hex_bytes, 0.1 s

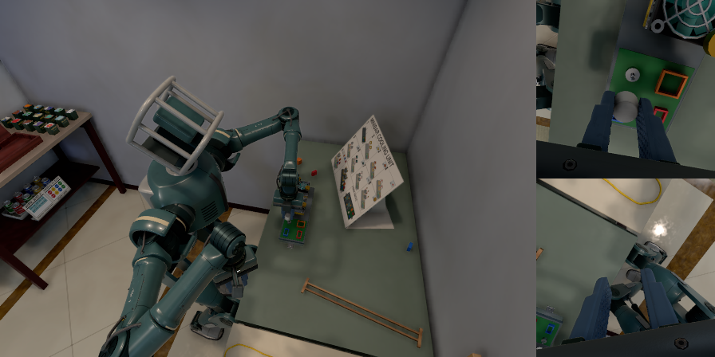R -101 737 360, 0 100 0, -89 -1 -45, 31. L 58 916 734, 0 100 -1, 98 0 -21, 23. Base. Camera 1011, -2 69 72, 100 2 0

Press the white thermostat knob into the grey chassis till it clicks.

800800800800800800B868178088547FB808819FE6800800800
